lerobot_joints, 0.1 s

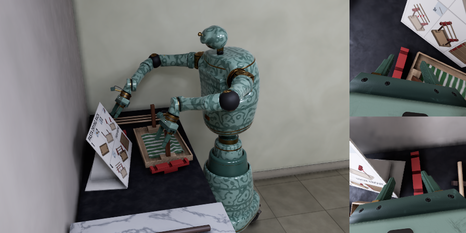R joints 98 40 -106 85 75 -51 -105, 671 -219 166, 62 13 -78, 4 -99 -13, 70. L joints 105 51 -111 115 79 -77 -79, 538 238 176, 50 2 -87, 8 -100 2, 70. Torso joints 317. Base. Camera 1024 1697 1002, -33 -85 -41, -93 38 -3
{"right_j1.pos": 97.9, "right_j2.pos": 40.1, "right_j3.pos": -106.2, "right_j4.pos": 85.4, "right_j5.pos": 74.9, "right_j6.pos": -50.9, "right_j7.pos": -105.0, "right_grip.pos": 63, "left_j1.pos": 105.3, "left_j2.pos": 51.4, "left_j3.pos": -110.5, "left_j4.pos": 115.5, "left_j5.pos": 79.4, "left_j6.pos": -76.8, "left_j7.pos": -79.2, "left_grip.pos": 63, "t1.pos": 316.8, "forward.pos": 0.0, "left.pos": 0.0, "turn_left.pos": 0.0}

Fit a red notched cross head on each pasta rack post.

{"right_j1.pos": 94.4, "right_j2.pos": 35.8, "right_j3.pos": -106.2, "right_j4.pos": 74.1, "right_j5.pos": 86.5, "right_j6.pos": -51.0, "right_j7.pos": -114.0, "right_grip.pos": 63, "left_j1.pos": 101.2, "left_j2.pos": 53.3, "left_j3.pos": -110.8, "left_j4.pos": 110.8, "left_j5.pos": 88.9, "left_j6.pos": -70.5, "left_j7.pos": -93.6, "left_grip.pos": 63, "t1.pos": 316.7, "forward.pos": 0.0, "left.pos": 0.0, "turn_left.pos": 0.0}
